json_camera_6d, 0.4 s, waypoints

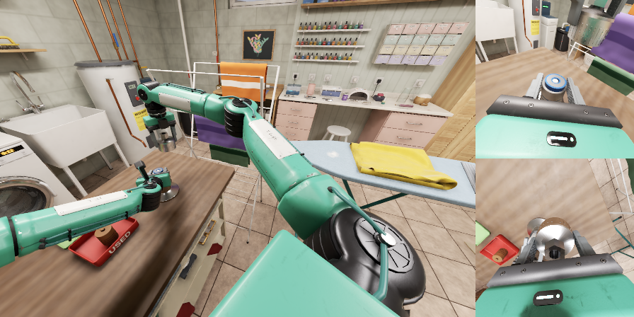R -324 -77 713, -1 82 58, 73 -39 56, 73. L -346 57 693, -30 -31 90, 95 -18 25, 47. Base. Camera 577, 0 -81 -58
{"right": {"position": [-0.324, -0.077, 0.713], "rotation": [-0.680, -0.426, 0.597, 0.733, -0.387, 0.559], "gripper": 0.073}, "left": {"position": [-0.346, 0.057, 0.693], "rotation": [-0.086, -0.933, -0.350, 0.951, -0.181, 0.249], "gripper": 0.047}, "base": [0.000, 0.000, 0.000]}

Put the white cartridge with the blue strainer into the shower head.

{"right": {"position": [-0.324, -0.078, 0.713], "rotation": [-0.680, -0.426, 0.597, 0.733, -0.388, 0.558], "gripper": 0.060}, "left": {"position": [-0.344, 0.079, 0.703], "rotation": [-0.061, -0.911, -0.407, 0.951, -0.177, 0.252], "gripper": 0.043}, "base": [0.000, 0.000, 0.000]}
